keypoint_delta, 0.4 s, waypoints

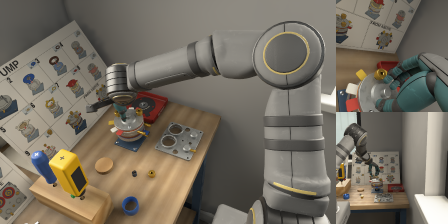R -144 509 528, 0 100 1, -24 -1 97, 25, tips 12 20 104, 20 58 105, 5 58 105. Base. Camera 638, -2 69 72, 100 3 0

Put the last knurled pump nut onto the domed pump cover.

R555528419528500523478502474t500499500i500500500m500499500 B500500500
